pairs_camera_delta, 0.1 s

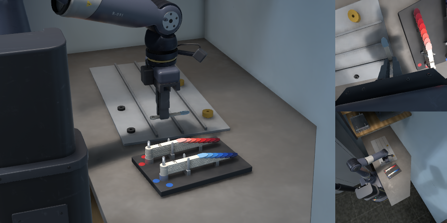R -11 1 1270, 1 90 44, 31 42 -86, 11. Base. Camera 1402, -1 -90 -43

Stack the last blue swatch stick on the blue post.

position x=+6 y=+6 z=-50 rotation rx=-0.5 ry=-2.2 rz=-1.2 grip=-11 | base forward=+0 left=+0 turn_left=+0.0
